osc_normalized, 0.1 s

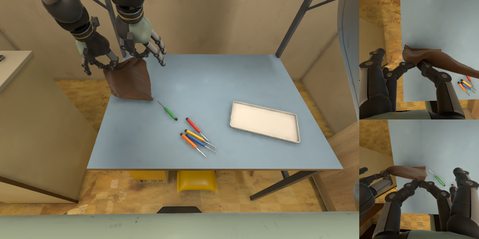R 606 128 265, 33 10 -94, -1 -99 -11, 0, tips 0 -9 146, 23 78 145, 0 5 146, -23 78 145. L 627 251 200, 28 -6 -96, -5 -100 4, 0, tips 0 3 144, 23 -77 145, 0 -13 145, -23 -77 145. Base. Camera 128 2 577, 57 -1 -82, -1 -100 0

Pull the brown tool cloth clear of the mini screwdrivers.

[-0.053, 0.001, -0.042, 0.007, 0.025, -0.001, 1.00, 0.000, 0.000, 0.000, 0.000, 0.000, 0.000, 0.000, 0.000, 0.000, 0.000, 0.000, 0.000, -0.046, -0.001, -0.044, -0.001, 0.023, 0.000, 1.00, 0.000, 0.000, 0.000, 0.000, 0.000, 0.000, 0.000, 0.000, 0.000, 0.000, 0.000, 0.000, 0.000, 0.000, 0.000]
